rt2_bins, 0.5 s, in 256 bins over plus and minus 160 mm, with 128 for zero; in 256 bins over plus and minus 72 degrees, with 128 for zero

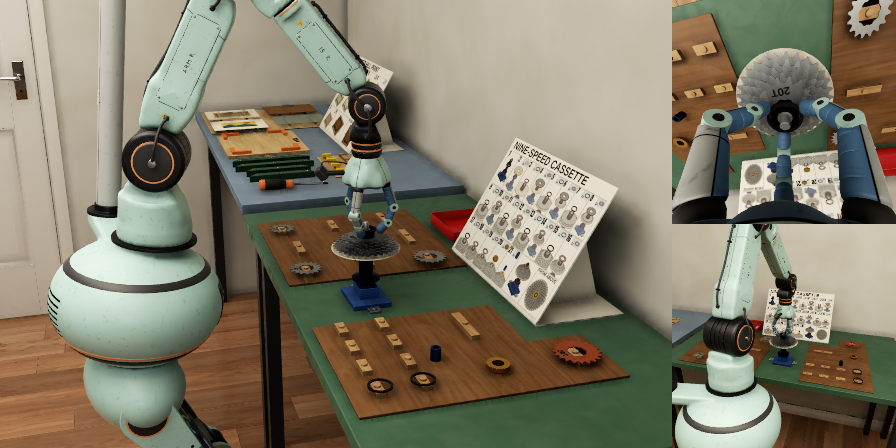R 354 -148 154, 0 1 -100, 77 64 0, 38, tips 0 -26 147, 25 14 147, -23 13 146. Base. Camera -362 -1550 718, 40 86 -33, 91 -42 -1

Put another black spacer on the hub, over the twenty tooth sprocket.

0 128 128 124 128 128 128 213 128 128 128 129 129 129 127 129 128 128 128 128
